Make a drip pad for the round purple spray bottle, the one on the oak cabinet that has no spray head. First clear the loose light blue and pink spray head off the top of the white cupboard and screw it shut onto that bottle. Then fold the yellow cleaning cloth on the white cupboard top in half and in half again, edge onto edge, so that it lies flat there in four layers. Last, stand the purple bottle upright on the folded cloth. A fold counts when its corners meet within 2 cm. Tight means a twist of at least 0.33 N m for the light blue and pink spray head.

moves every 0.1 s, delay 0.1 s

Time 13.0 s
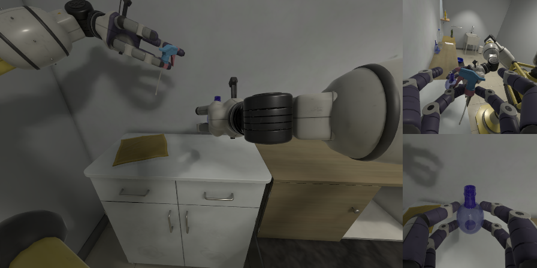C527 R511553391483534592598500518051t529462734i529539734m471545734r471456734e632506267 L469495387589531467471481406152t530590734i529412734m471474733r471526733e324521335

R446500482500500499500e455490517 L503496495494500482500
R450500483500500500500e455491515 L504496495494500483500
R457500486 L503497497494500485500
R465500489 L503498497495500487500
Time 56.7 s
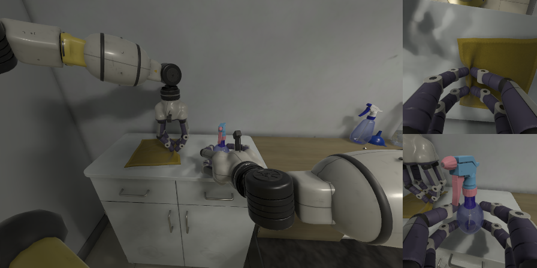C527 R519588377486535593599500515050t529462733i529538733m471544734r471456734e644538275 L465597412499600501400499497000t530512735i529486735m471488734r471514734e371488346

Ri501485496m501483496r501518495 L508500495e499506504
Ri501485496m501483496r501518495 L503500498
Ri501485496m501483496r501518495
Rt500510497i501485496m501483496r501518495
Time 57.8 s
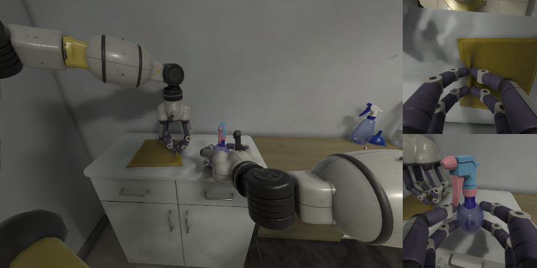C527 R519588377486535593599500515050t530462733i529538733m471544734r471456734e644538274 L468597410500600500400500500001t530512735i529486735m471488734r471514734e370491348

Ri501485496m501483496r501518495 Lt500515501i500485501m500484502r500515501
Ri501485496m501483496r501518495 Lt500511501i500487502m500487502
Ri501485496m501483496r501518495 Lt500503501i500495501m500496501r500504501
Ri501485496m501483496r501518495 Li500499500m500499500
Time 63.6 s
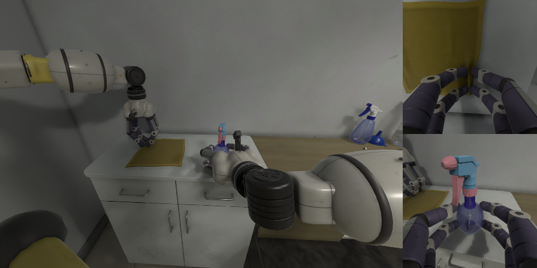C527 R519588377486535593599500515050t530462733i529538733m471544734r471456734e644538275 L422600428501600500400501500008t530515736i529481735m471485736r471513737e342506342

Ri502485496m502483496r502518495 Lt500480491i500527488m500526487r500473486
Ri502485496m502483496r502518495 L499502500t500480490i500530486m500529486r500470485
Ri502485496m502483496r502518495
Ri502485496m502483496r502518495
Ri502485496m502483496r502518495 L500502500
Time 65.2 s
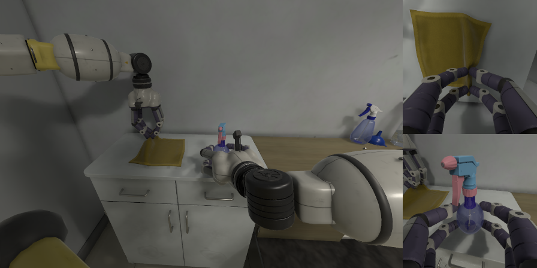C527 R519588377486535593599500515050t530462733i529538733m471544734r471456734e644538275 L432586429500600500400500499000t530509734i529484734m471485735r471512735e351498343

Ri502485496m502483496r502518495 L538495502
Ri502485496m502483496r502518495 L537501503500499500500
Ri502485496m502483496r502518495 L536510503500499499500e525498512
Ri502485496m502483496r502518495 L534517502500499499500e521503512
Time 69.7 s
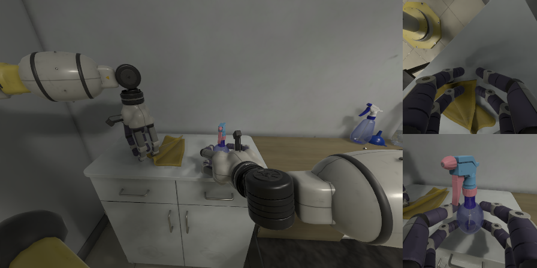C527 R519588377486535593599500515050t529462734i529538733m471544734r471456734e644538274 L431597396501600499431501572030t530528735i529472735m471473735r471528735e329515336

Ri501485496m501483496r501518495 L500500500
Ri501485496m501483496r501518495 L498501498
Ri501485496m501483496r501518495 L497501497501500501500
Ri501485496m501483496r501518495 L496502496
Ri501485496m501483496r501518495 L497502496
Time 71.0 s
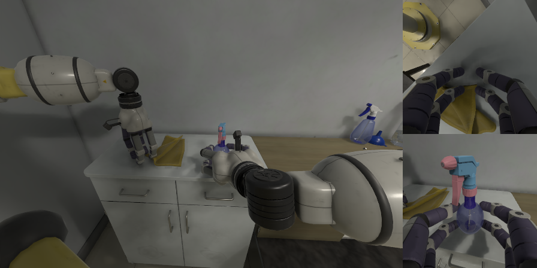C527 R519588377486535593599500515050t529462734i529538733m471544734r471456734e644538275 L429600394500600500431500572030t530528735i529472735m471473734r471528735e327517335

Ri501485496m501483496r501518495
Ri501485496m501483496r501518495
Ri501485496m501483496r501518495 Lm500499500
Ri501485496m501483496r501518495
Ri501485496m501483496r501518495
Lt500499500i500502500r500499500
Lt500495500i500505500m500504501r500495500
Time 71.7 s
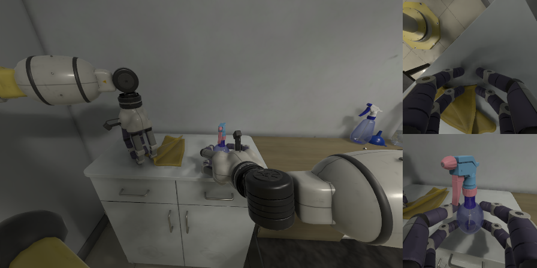C527 R519588377486535593599500515050t529462734i529538733m471544734r471456734e644538274 L429600394500600500431500572030t530528735i529472735m471473734r471528735e327517335

Lt500495500i500505500
Lt500495500i500506500m500505500r500495500
Lt500495500i500506500m500506500r500495500
Lt500495500i500506500m500506500r500495500
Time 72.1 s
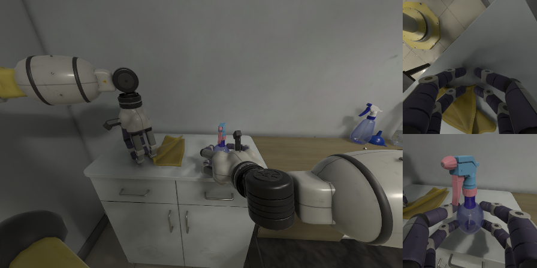C527 R519588377486535593599500515050t529462734i529538733m471544734r471456734e644538274 L429600394500600500431500572017t530522735i529479735m471477735r471523735e327517335

Lt500495500i500506500m500505500r500495500
Lt500495500i500506500m500505500r500495500
Lt500495500i500506500m500505500r500495500
Lt500495500i500506500m500505500r500494500
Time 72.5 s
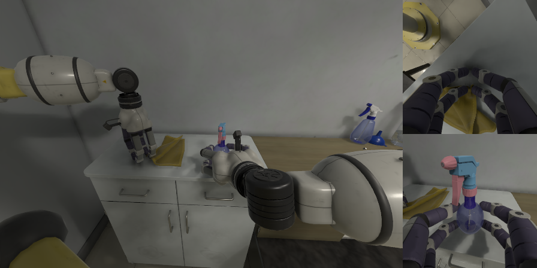C527 R519588377486535593599500515050t529462734i529538733m471544734r471456734e644538274 L429600394500600500431500572003t530515735i529486735m471483735r471517735e327517335

Lt500495500i500506500m500506500r500493499
L500502500t500495500i500506499m500502499r500492499
Lt500494500i500506499r500497499
Lt500497499i500505498m500505498r500495498
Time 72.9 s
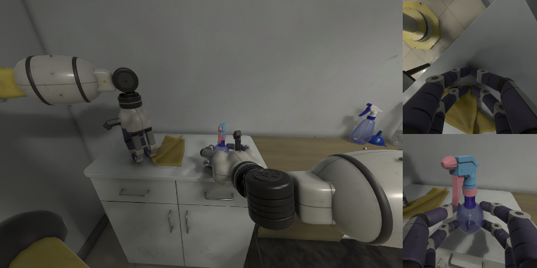C527 R519588377486535593599500515050t529462734i529538733m471544734r471456734e644538275 L429600394500600500431500572000t530511736i529489736m471485735r471514736e326517335

Lt500492496i500513495m500512496r500489495
Lt500486493i500522490m500521492r500480491
Lt500479490i500531485m500530487r500471486
Li500531484r500470486
Lm500529487
Lt500480490
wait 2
L501495500500499500500
L503488499500497500500
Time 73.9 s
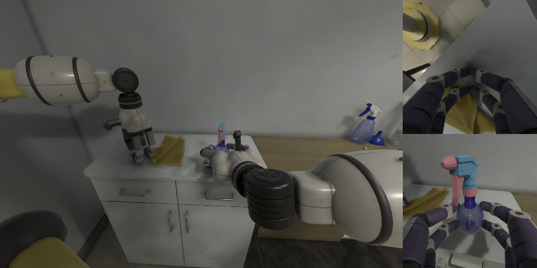C527 R519588377486535593599500515050t529462734i529538733m471544734r471456734e644538274 L429600393500600500430500572000t530510735i529491736m471487735r471513735e326517335

L508479496500494501500r500470485
L513474494500492501500
L519474493500488500500
L521479491499485500500e517478501
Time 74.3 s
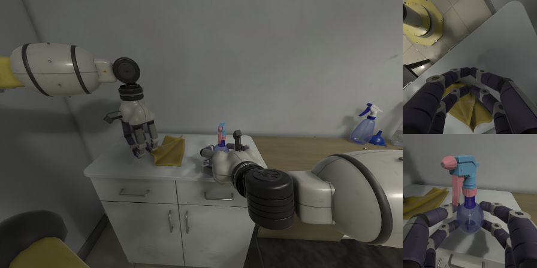C527 R519588377486535593599500515050t529462734i529538733m471544734r471456734e644538275 L433591392500600501423499564000t530510735i529491736m471488735r471513735e329511334

L524483491499483500500e518479502
L525489490500483500500
L524494490500483499500
L524498490500483499500
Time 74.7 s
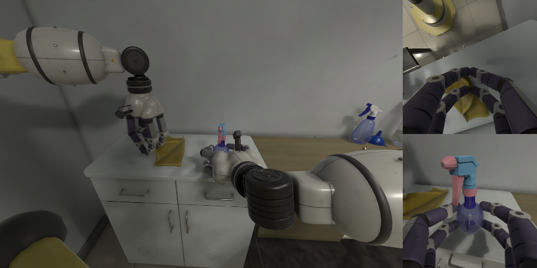C527 R519588377486535593599500515050t529462734i529538733m471544734r471456734e644538275 L443584387499600500409499542000t530510735i529491736m471488735r471513735e338501334

L524501490500483499500
L524505489499483499500m500528486e517487502
L524510490500483499500e516490504
L523516491500484499500
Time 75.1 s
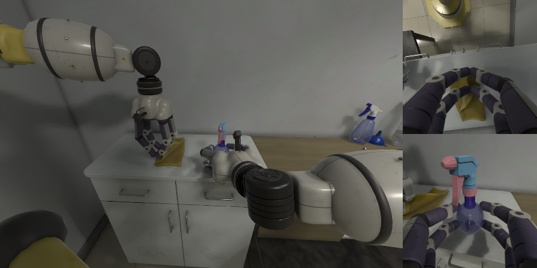C527 R519588377486535593599500515050t529462734i529538733m471544734r471456734e644538275 L454585383498600500401498517000t530510735i529491736m471488735r471513735e347492334

L520522492500487498500
L516526493499489498500
L509522496499493498500
L505516498500496498500
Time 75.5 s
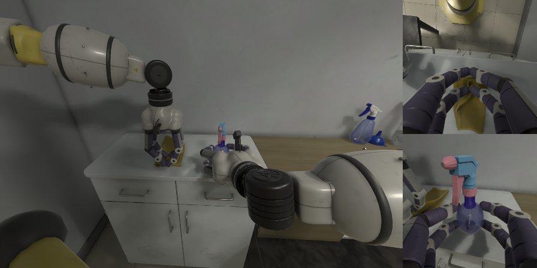C527 R519588377486535593599500515050t529462734i529538733m471544734r471456734e644538274 L462595380498600500400498497000t530510735i529491736m471488735r471513735e355488336

L502509498
hold
hold
hold
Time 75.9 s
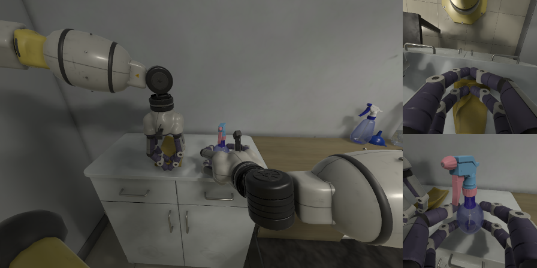C527 R519588377486535593599500515050t529462734i529538733m471544734r471456734e644538274 L463598379500600500400500495000t530510735i529491736m471488735r471513735e356488337

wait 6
Lt500483491i500527486m500525488r500473487
Lt500496496i500511493m500510494r500488493
Lt500512499i500490498m500492499r500507498
Lt500514499i500480499m500484500r500515499
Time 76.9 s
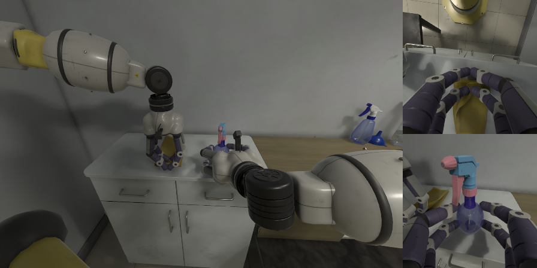C527 R519588377486535593599500515050t529462734i529538733m471544734r471456734e644538274 L463598379500600500400500495000t530512734i529491734m471487734r471514735e356488337

Lt500516501i500481501m500483501r500517500
Lm500489501r500511501
Lm500497501r500504501
hold
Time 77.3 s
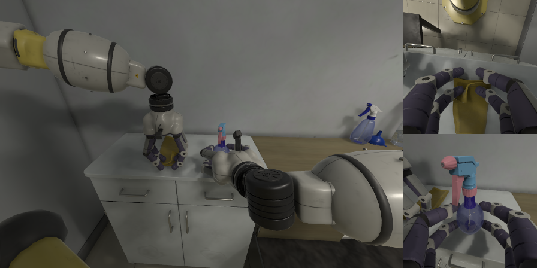C527 R519588377486535593599500515050t529462734i529538733m471544734r471456734e644538274 L463598379500600500400500495031t530528734i529472734m471470735r471529734e356488337

Lm500501500r500499500
hold
L502498500
L507495501e506499503
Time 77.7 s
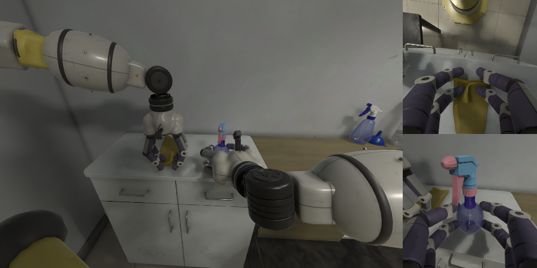C527 R519588377486535593599500515050t529462734i529538733m471544734r471456734e644538274 L463598379500600500400500495032t530529735i529471735m471471735r471529735e356488337

L512493501e511497504
L516493501e516494504
L518492501e518492503
L520492501e519492503
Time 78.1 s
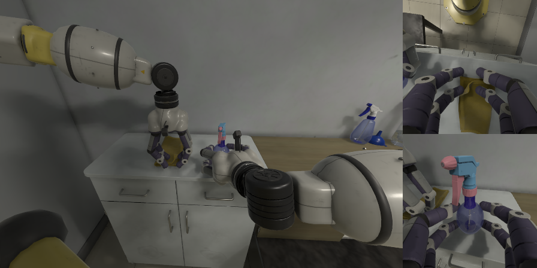C527 R519588377486535593599500515050t529462734i529538733m471544734r471456734e644538275 L469595379500600500400500495032t530529735i529471735m471471735r471529734e360487338

L518488500e515493502
L512479501e509493498
L504472501500503499500e501494495
L499473501500509499500e495499496
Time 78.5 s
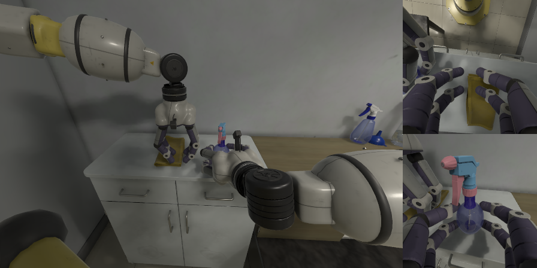C527 R519588377486535593599500515050t529462734i529538733m471544734r471456734e644538275 L475588380499600500400499496032t530529735i529471735m471471735r471529734e367483339

L495481503500516500500e492505500
L492494504500522500500e490511505
L491501504500525500500e489514508
L491504503500525500500e490515508
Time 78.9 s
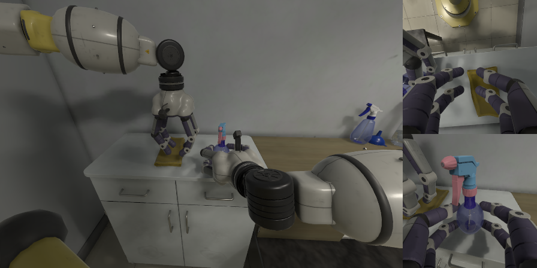C527 R519588377486535593599500515050t529462734i529538733m471544734r471456734e644538275 L473581381500600500403500523032t530529735i529471735m471471735r471529734e364485338

L492503504500525500500e490515507
L491503504500525501500e491514507
L491503504500524501500
L491503503500525500500
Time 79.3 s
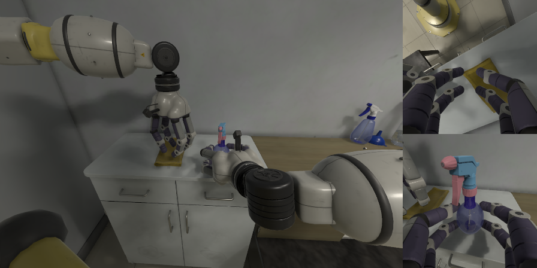C527 R519588377486535593599500515050t529462734i529538733m471544734r471456734e644538274 L469582383500600500419500558032t530529735i529471735m471471735r471529734e359491342

L491503503499525500500
L491503504500525500500e492514506
L492503504500525501500e492514506
L491502503500525501500e493513505
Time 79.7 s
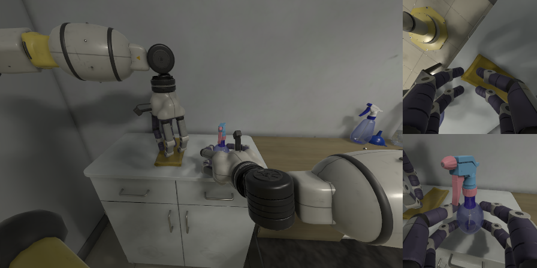C527 R519588377486535593599500515050t529462734i529538733m471544734r471456734e644538274 L465583384500600500447500585032t530529735i529471735m471471735r471529734e354497344

L491503504500525500500e492512504
L491504504500524500500e492511503
L492509503500522500500e494512504
L495519502500516501500e495512505
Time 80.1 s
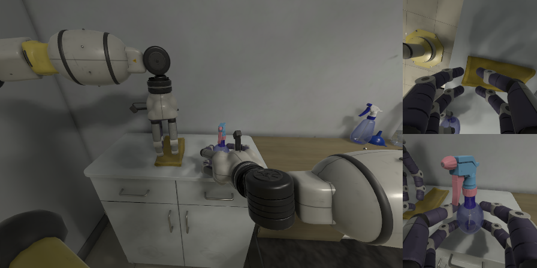C527 R519588377486535593599500515050t529462734i529538733m471544734r471456734e644538274 L461585386500600500483500598032t530529735i529471735m471471735r471529734e351503346

L497524502500509501500e497511506
L499520500500503500500
L500513500
L500506500
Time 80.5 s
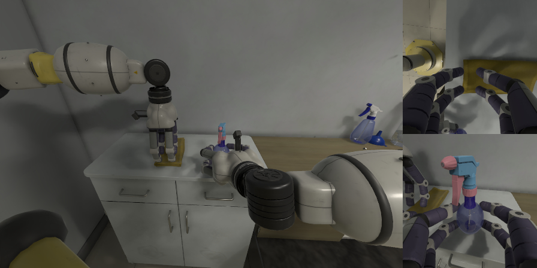C527 R519588377486535593599500515050t529462734i529538733m471544734r471456734e644538274 L460594386500600499495501600032t530529735i529471735m471471735r471529734e349508348

L500501500
hold
hold
L500501499
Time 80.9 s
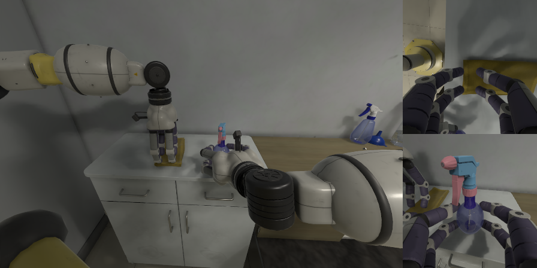C527 R519588377486535593599500515050t529462734i529538733m471544734r471456734e644538275 L460595386500600500495500600032t530529735i529471735m471471735r471529734e349508348

L500501497500498500500
L500502495500496500500
L500502494501496500500
L500503495501497500500
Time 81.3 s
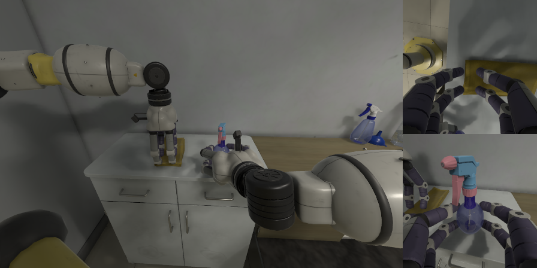C527 R519588377486535593599500515050t529462734i529538733m471544734r471456734e644538275 L460595385500600500491500600032t530529735i529471735m471471735r471529734e349508348

L500503497500498500500
L500504500
L500505501
L500505500
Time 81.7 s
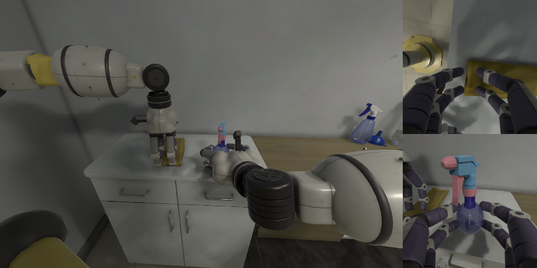C527 R519588377486535593599500515050t529462734i529538733m471544734r471456734e644538274 L460597384500600500489500599032t530529735i529471735m471471735r471529734e348508347

L500504500
L500504500
L500504500
L500504500
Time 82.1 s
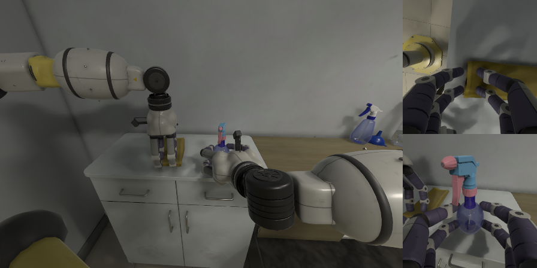C527 R519588377486535593599500515050t529462734i529538733m471544734r471456734e644538274 L460599384500600500489500599032t530529735i529471735m471471735r471529734e348508348

L500505500
L500505500
L500499500
Lr500501501
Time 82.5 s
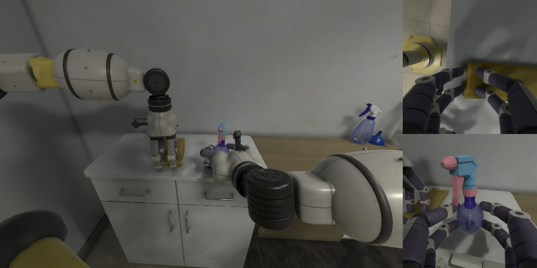C527 R519588377486535593599500515050t529462734i529538733m471544734r471456734e644538275 L460600384500600501488499599031t530528734i529471735m471471735r471528734e348508348

hold
hold
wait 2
Lt500496500i500505500m500506500r500495500
L500502500
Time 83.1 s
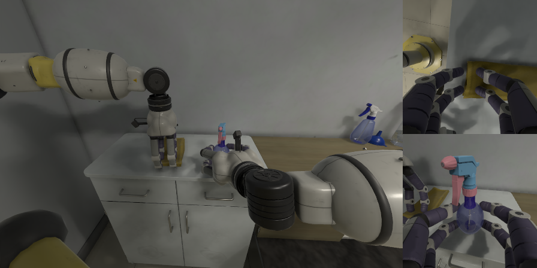C527 R519588377486535593599500515050t529462734i529538733m471544734r471456734e644538275 L460599384500600500489500599032t530529734i529471735m471471735r471529735e348508348

Lt500495500i500505500m500506500r500495500
Lt500496500i500505500m500506500r500495500
Lt500496500i500505500m500506500r500495500
L499502499t500496500i500505500m500506500r500495500
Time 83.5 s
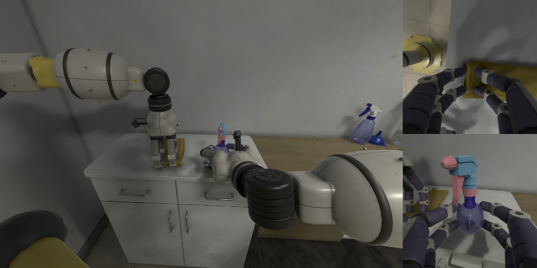C527 R519588377486535593599500515050t529462734i529538733m471544734r471456734e644538274 L460599384500600501489499599020t530523734i529477735m471478735r471523735e348508348

Lt500496500i500505500m500506500r500495500
Lt500496500i500505500m500506499r500495500
Lt500496500i500505500m500506499r500495500
L500503500t500496500i500506500m500507499r500494500
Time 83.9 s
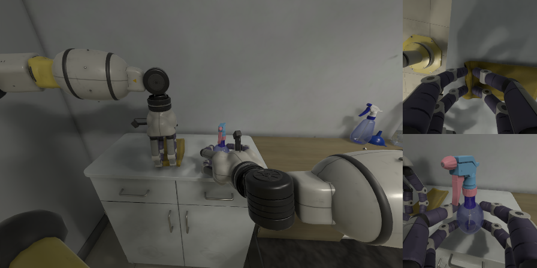C527 R519588377486535593599500515050t529462734i529538733m471544734r471456734e644538275 L460599384500600501489499599010t530518734i529483735m471484735r471519735e348508348

Lt500496500i500506500r500499499
L500502499t500495500i500506500m500502499
Lt500495500i500507499
Lt500499500i500508499
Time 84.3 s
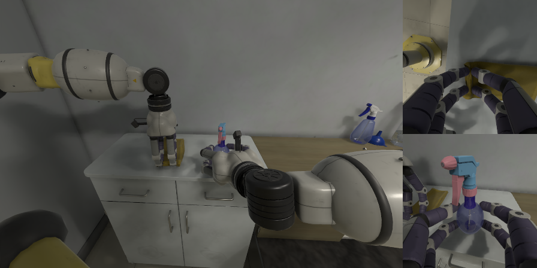C527 R519588377486535593599500515050t529462734i529538733m471544734r471456734e644538275 L460599384500600501489499599002t530515735i529487736m471485736r471519735e348508348

Lt500493497i500511495m500512496r500491497
Lt500486494i500521490m500523491r500480493
Lt500479490i500530484m500531485r500471487
Lm500529486
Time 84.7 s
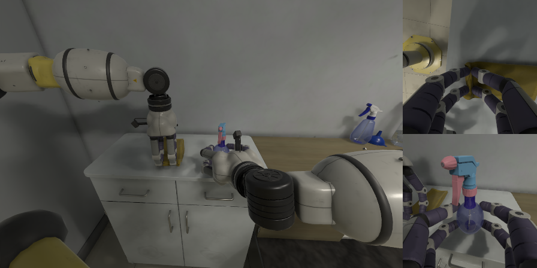C527 R519588377486535593599500515050t529462734i529538733m471544734r471456734e644538275 L460599384500600501489499599000t529515735i529489736m471488735r471518734e348508348

hold
L500502500
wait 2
L500496501
L500488503
L499479507501500500500
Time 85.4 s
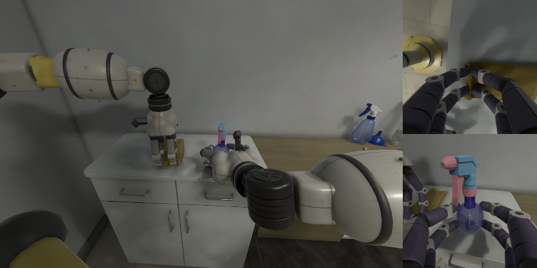C527 R519588377486535593599500515050t529462734i529538733m471544734r471456734e644538274 L460599384500600500489500599000t530514735i529489736m471489734r471516734e348508347

L499472511502500500500
L499471515503500500500e503492497
L499472520504501501500e504493498
L498477526505501501500e506493499
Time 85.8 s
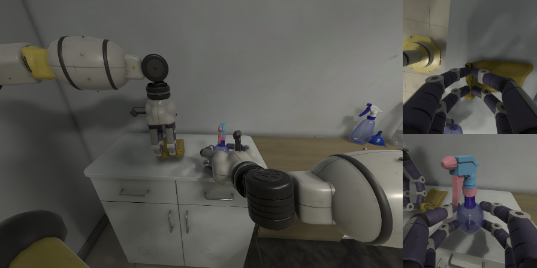C527 R519588377486535593599500515050t529462734i529538733m471544734r471456734e644538275 L460588389500600503489497599000t530514735i529489736m471490734r471516734e349505346

L498481529506500501500e506493499
L498488532507500501500e506494500
L497494534508501501500e505498502
L497503534508501501500
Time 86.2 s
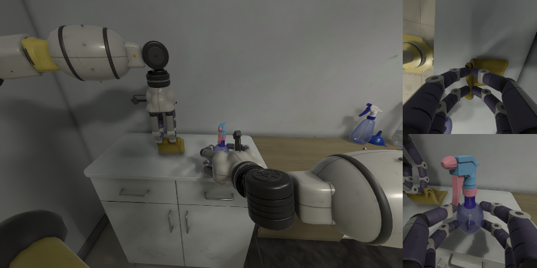C527 R519588377486535593599500515050t529462734i529538733m471544734r471456734e644538275 L459579401500599510490490599000t530514735i529489736m471490734r471517734e351502346

L497510533508500501500
L497517530508500501500
L498523527507501500500
L498528520506501500500e498512507
